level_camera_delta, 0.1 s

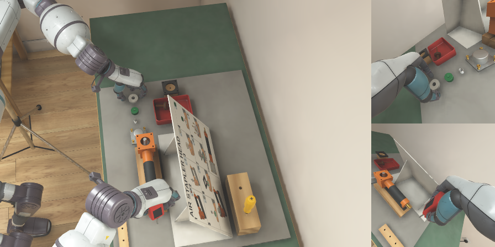R -66 1194 421, 0 100 1, 87 -1 50, 35, tips 22 28 153, 31 84 154, 6 84 154. L -178 1423 940, 1 100 0, -98 1 -18, 30, tips 22 -23 153, 22 -93 154, 9 -54 93. Base. Camera 1465, 2 87 50, 100 -2 0

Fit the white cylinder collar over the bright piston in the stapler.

R500499500500500500485t504538488i499476492m501485494 L500505500500500500501t500500500i500500500m500500500 B500500500
